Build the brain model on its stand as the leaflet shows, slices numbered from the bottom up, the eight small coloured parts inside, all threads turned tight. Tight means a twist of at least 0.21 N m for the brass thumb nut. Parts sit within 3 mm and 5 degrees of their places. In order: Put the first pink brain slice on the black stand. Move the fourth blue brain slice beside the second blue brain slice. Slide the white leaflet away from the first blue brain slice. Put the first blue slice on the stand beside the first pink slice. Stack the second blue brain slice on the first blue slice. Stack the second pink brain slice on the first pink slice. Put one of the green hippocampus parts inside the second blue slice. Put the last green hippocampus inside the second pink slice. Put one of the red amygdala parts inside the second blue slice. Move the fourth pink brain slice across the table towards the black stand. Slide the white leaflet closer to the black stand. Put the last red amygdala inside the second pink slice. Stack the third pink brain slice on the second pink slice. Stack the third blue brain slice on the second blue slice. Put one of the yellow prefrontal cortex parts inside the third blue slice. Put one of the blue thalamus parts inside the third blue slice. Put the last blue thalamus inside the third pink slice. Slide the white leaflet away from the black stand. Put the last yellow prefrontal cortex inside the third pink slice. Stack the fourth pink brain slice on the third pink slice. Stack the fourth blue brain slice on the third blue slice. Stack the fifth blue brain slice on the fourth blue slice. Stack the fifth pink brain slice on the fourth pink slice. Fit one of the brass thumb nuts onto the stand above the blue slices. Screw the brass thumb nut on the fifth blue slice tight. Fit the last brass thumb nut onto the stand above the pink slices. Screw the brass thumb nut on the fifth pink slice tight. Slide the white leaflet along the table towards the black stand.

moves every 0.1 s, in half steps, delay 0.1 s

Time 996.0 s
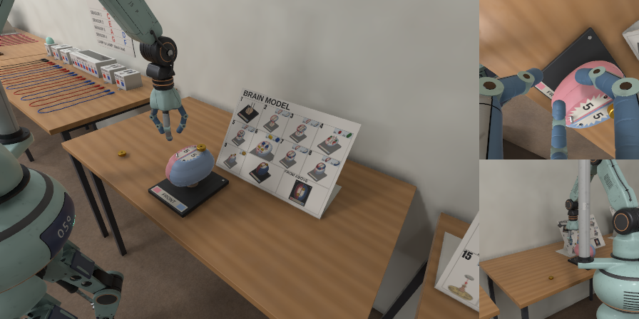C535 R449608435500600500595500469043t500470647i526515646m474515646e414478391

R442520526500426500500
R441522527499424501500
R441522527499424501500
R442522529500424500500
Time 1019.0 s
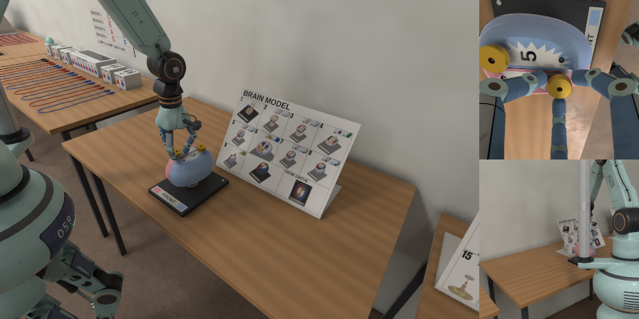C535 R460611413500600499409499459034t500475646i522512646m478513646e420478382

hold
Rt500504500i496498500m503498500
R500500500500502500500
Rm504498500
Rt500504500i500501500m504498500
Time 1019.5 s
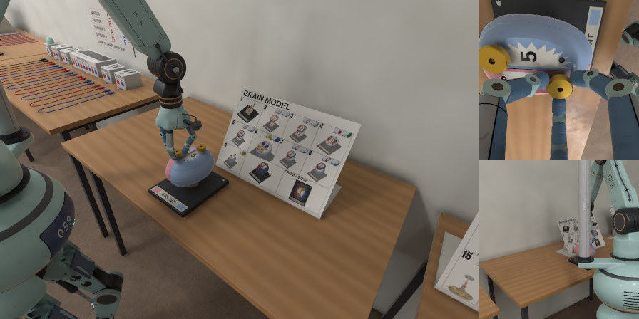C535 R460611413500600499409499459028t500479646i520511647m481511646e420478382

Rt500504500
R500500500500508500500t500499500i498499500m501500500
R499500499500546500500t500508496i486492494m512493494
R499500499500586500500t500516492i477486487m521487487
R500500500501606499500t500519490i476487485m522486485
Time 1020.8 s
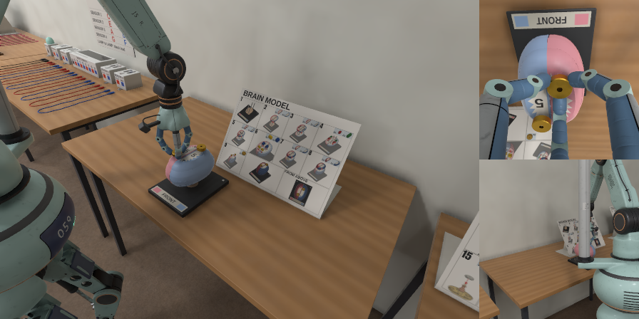C535 R460612412500600498488502599023t500481646i518509646m484510645e420478382

R500498503501608499500
R500498503501608499500
R501498501501608499500m526482481
R501498501500610497500
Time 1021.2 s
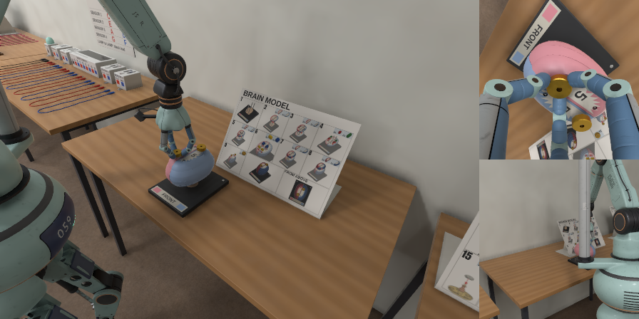C535 R460612412499600499556502583023t500480646i518509646m484510645e420478382

R501498501501608499500
R501498501501608499500
R501498501501610499500
R501498501500612497500
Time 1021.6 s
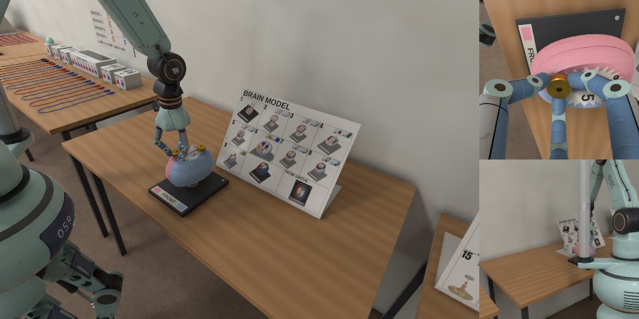C535 R460612412499600499599501517023t500480646i517510646m483509645e420478382

R501498501500610497500
R501498501501608499500
R501498501501610499500
R501498501501608499500i473482481m528484480
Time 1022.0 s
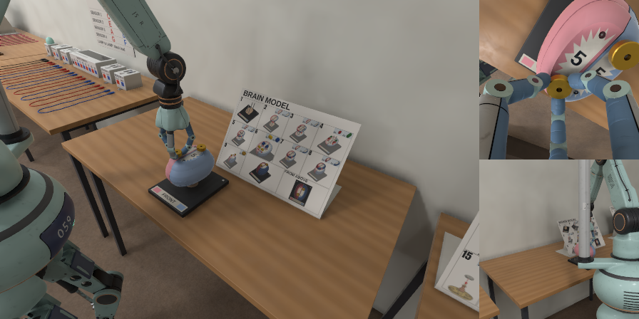C535 R460612413499600499572500431023t500481646i517510646m482509646e420478382

R501498501500608497500
R501498501499610499500
R501498501500610500500
R501498501501608499500
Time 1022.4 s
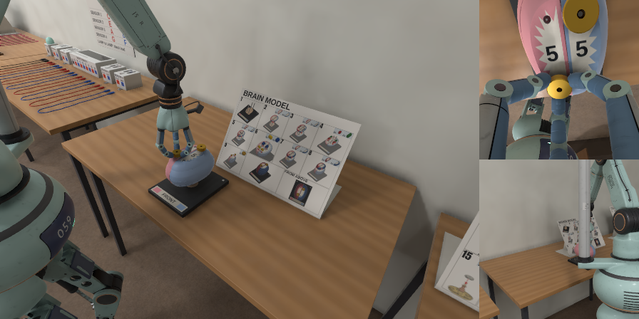C535 R460612413499600498499498400023t500481646i517510646m483509646e421478382

R501498501500602497500
R501498501499564499500
hold
Ri473481480
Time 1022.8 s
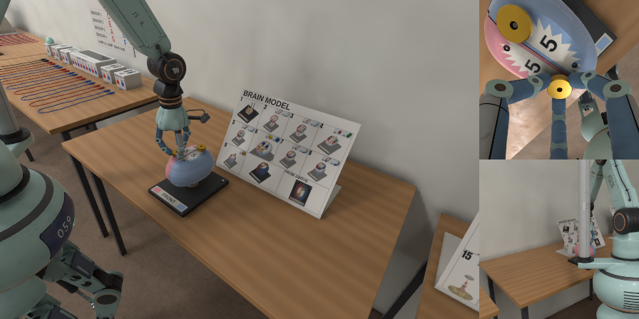C535 R460612413499600498443498418023t500481646i517510646m483509646e421478382

hold
Rt500518491i479485487m522487487
Rt500506497i492495496m508495496
Rt500499500i501501500m499500500
Rt500497500i502501500m498501500
R500500500500490500500t500497500i502501500m498501500
R500500500500450500500
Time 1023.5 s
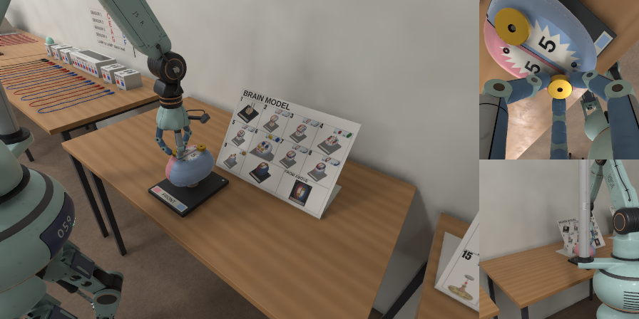C535 R460612413500600498444498417028t500479646i519512646m480511646e420478382

R500500500500406500500
R499500499500386503500
R499500499500382503500m500500499
R501500499499382501500t500499500i501500500
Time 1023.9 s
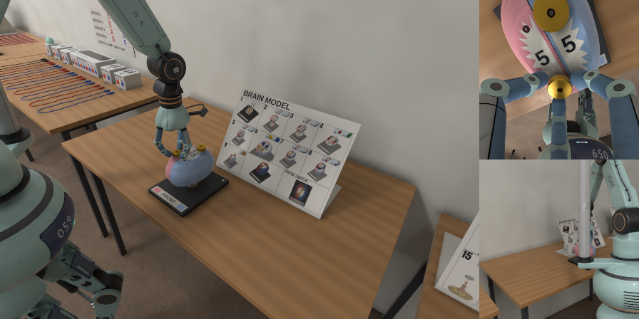C535 R460612413500600498498498400030t500477646i520512646m479511646e420478382

R500500500500382500500m499501500
R500500500500382503500t500498501i502500500
R500500500499382501500m499501501
R500500500499382501500
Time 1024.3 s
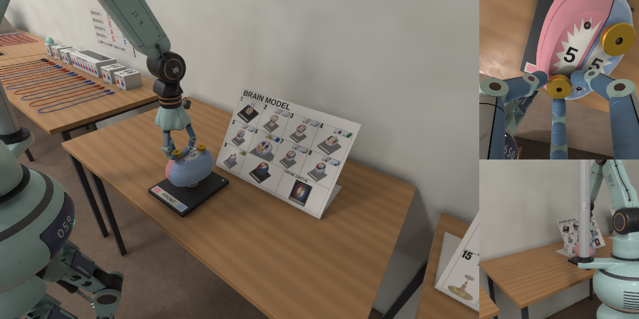C535 R460612413500600498576499435032t500476646i521512646m479512646e420478382

R500500500499384501500
R500500500500384503500
R500500500500382503500
R501500501500382500500
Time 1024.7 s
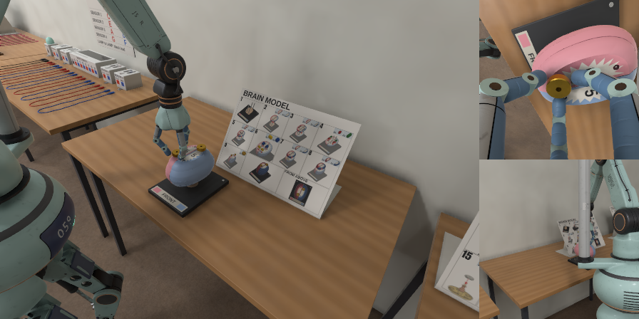C535 R460612413499600498596501528034t500475647i522512646m478512647e420478382

R500500500500382500500
R500500500499382501500
R500500500499382501500
R500500500499382501500
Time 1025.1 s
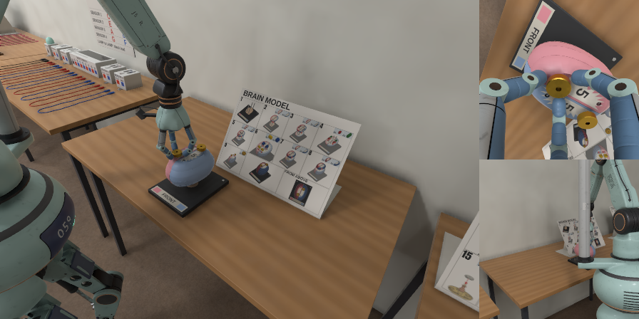C535 R460612413500600499549501587034t500475647i522512646m478512647e420478382

R500500500499382501500
R500500500499384501500
R500500500499382501500
R500500500499382501500
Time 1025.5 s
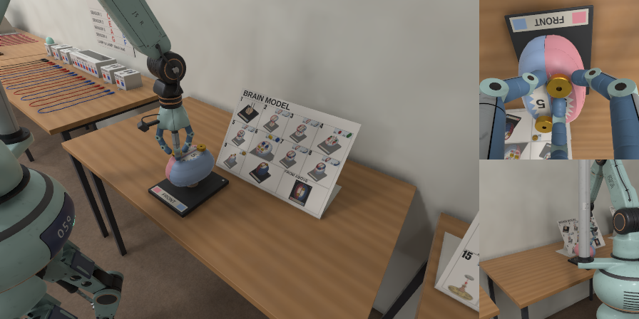C535 R460612413500600498454501589034t500475647i522512646m478512647e420478382

R500500500499382501500
R500500500499382501500
R500500500500384503500
R500500500500382503500
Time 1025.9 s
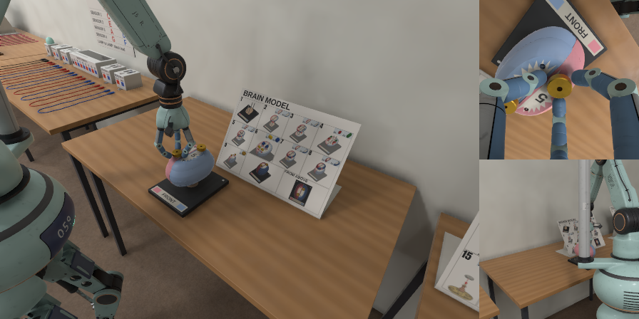C535 R460612413500600498405500531034t500475647i522512646m478512647e420478382

R500500500500390500500
R500500500500430500500
R500500500500474500500
hold
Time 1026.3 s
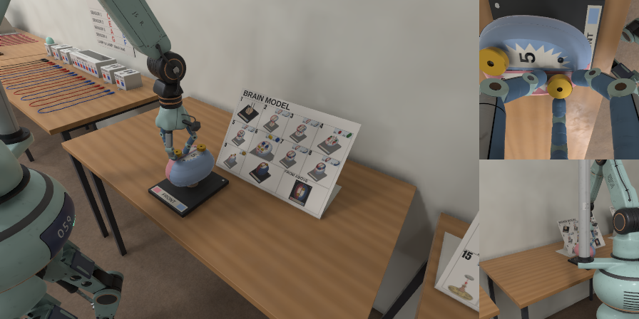C535 R460612413500600498409499460034t500475647i522512646m478512647e420478382

hold
Rt500505500i496498500m504498500
R500500500500502500500
Rt500506500i496498500m504498500
Rt500506500i496498500m505497500
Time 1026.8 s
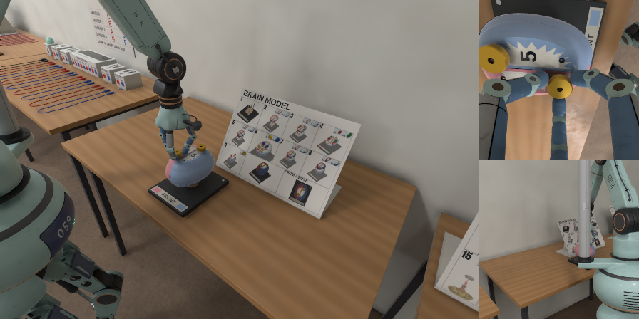C535 R460612413500600498409499458028t500478647i520511647m480511647e420478382

R500500500500502500500t500506498i493496497m507496497
R500500500500510500500t500514492i481489489m519489489
R500500500500546500500t500523486i471483480m529483479
R500500500501586499500t500524485i470483478m530482478
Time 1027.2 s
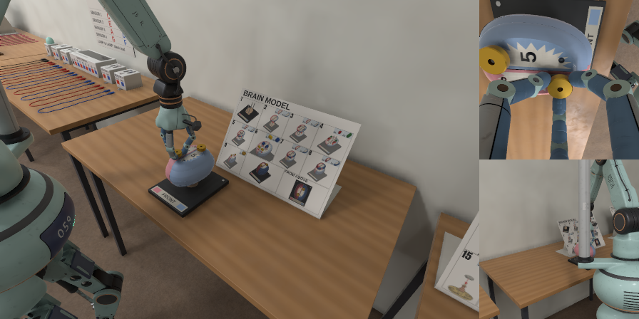C535 R460612413500600498406499466024t500481646i518510646m483510646e421478382

R500498500501604499500
R500498500501610499500t500523487i469485479m528482480
R500498500500610500500
R500498500500610500500i469486479
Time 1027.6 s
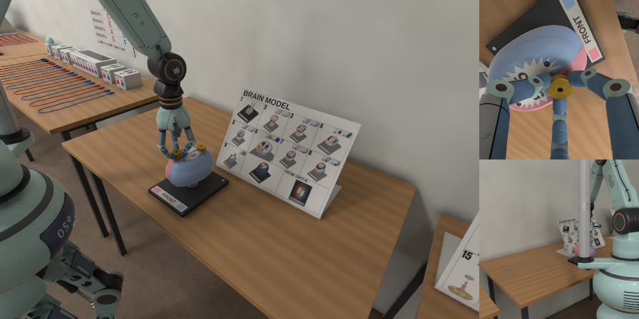C535 R460612413500600499405500531023t500482646i519509646m484510646e421478382

R499498501500610497500
R499498501500608497500
R499498501501608499500
R500498503501610499500
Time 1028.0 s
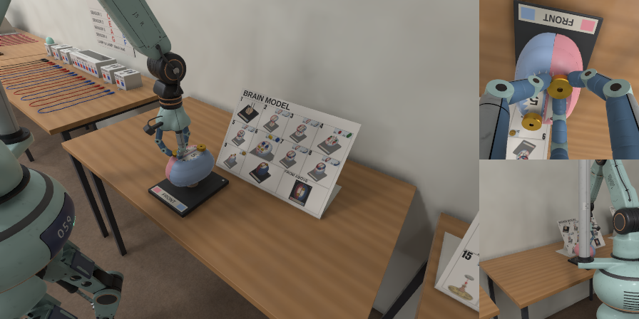C535 R460612412500600498458502591023t500481646i518509646m483510646e421478382

R500498503501610499500
R500498503501610499500
R500498503501608499500
R500498503501610499500
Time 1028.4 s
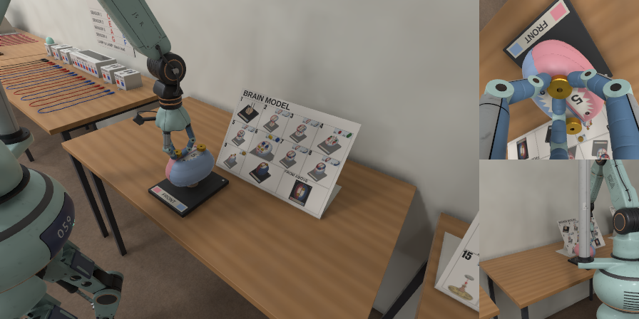C535 R460612412500600499538501593023t500481646i518509645m483510646e421478382

R501498501501610499500
R503498503501608499500
R503498503501608499500
R503498503501610499500i470487480
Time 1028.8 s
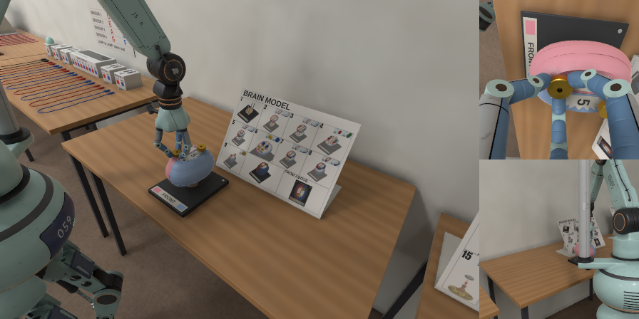C535 R460612412500600499593501536023t500481646i518509645m483509646e421478382

R503498503500610497500
R503498503499608499500
R503498500501610499500
R503498500501610499500i470486480m530484479
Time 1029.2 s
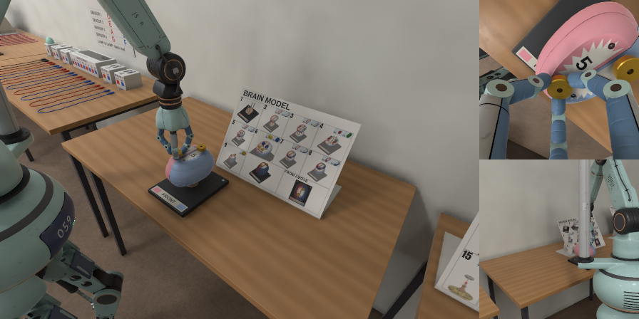C535 R459612413499600498585500447023t500482646i517510645m482509646e421478382

R503498500501610499500
R503498500500608497500
R503498500500610497500
R501498499501608499500
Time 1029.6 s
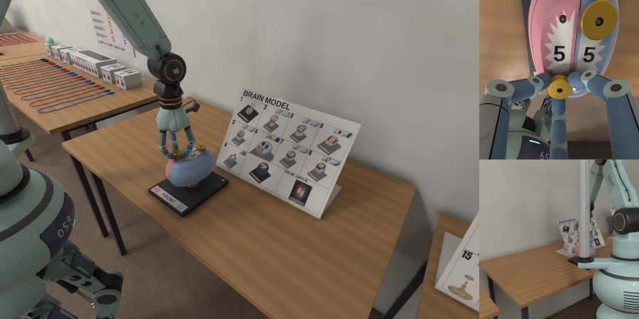C535 R460612413499600499529499404023t500482646i517510645m482510646e421478382

R501498499501610499500
R501498499499602499500
R500498500499564499500
hold
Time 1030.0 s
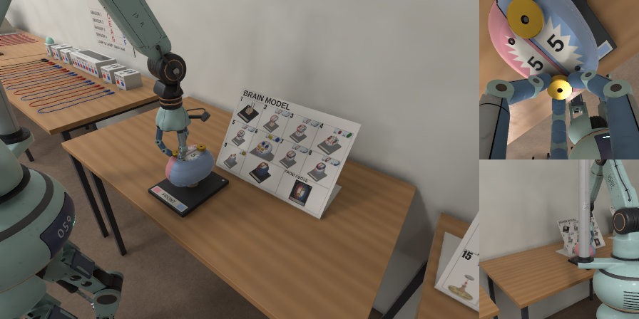C535 R460612413499600499452498412023t500482646i517510645m482510646e421478382

hold
R501498499500500500500
hold
Rt500518491i477489486m524487485
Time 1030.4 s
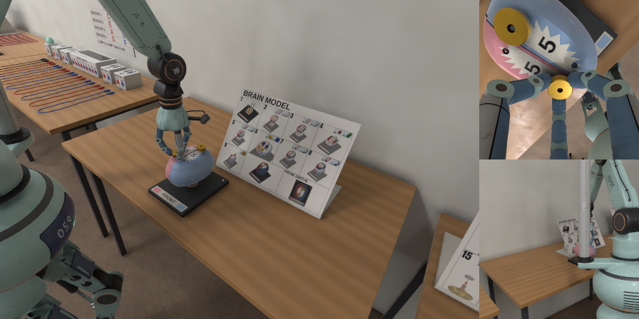C535 R460612413500600498443498418023t500482646i517510645m483510646e421478382

Rt500506497i491496496m509495496
Rt500499500i501500500m499500500
R500498500500498500500t500497500i503502500m498501500
R500498500500490500500t500497500i503502500m498502500
R500500500500450500500
R500500500500408500500i500500499
